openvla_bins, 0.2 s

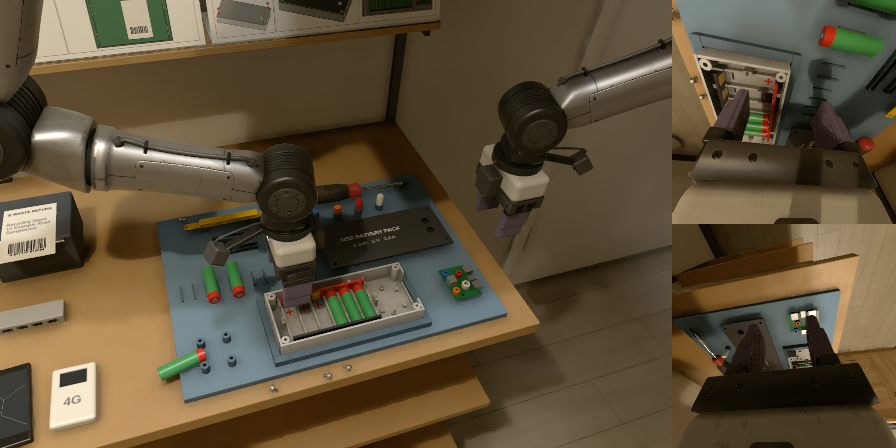R 246 -14 842, -4 72 70, 32 67 -67, 51. L -68 73 804, -4 72 70, -32 -67 67, 78. Base. Camera 688, 4 -72 -69

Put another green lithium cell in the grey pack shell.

128 128 128 128 128 128 137 94 120 137 128 128 128 211 128 128 128
